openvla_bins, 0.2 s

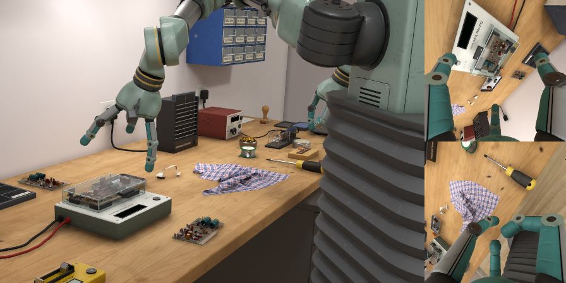R 284 -43 1489, -41 78 47, 70 60 -39, 9, tips 0 0 147, 16 9 109, -16 10 108. L -193 6 1134, -40 81 43, -83 -11 -55, 142, tips 0 82 147, 71 -41 147, -70 -41 147. Camera 1215, 4 -97 -23

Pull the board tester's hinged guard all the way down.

128 128 128 128 128 128 17 128 128 128 128 128 128 128 128 128 123 103 125 123 130 120 255 128 128 128 128 128 128 128 128 128
